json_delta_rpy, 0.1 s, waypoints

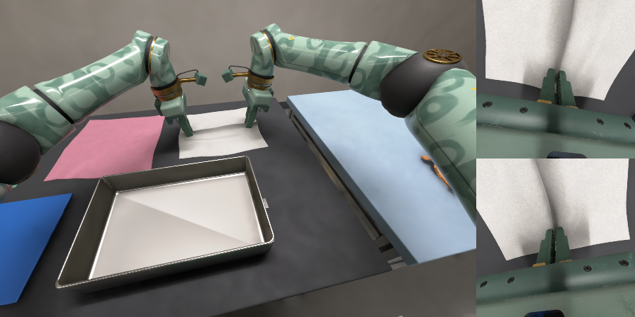R 665 -141 15, 0 18 -98, 100 1 0, 4. L 662 46 15, 1 -16 -99, -100 0 -1, 6. Base. Camera 226 -16 344, 66 -14 -74, -20 -98 0

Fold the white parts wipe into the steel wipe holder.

{"right": {"position": {"x": 0.0, "y": 0.0, "z": 10.0}, "rotation": {"roll": 0.0, "pitch": 0.1, "yaw": 0.0}, "grip": 0.00}, "left": {"position": {"x": 0.0, "y": 0.0, "z": 10.0}, "rotation": {"roll": 0.2, "pitch": 0.0, "yaw": 0.1}, "grip": 0.07}, "base": {"forward": 0.2, "left": -0.5, "turn_left": 0.0}}
